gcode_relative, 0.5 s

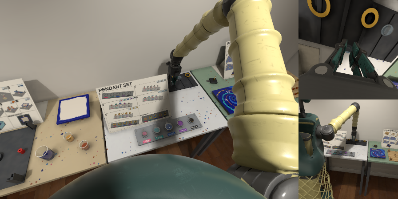R 821 -409 896, 0 -1 -100, 1 -100 1, 18. Base. Head -16 51. Camera 124 -22 1640, 60 -17 -78, -28 -96 0

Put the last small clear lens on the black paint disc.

G91 G1 X-119.4 Y-3.7 Z2.9 A0.0 B0.0 C0.0 S12.0
